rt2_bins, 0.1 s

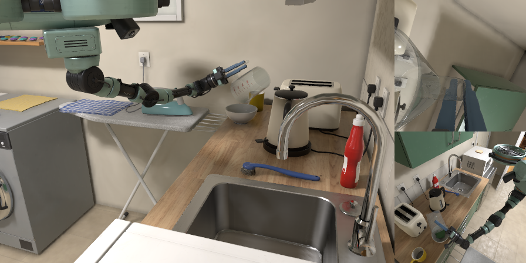R 749 88 1178, 66 -58 48, -14 53 84, 9. Camera -61 -1167 1447, 39 85 -37, 91 -42 -2

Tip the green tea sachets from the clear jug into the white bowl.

0 128 128 128 128 128 128 255
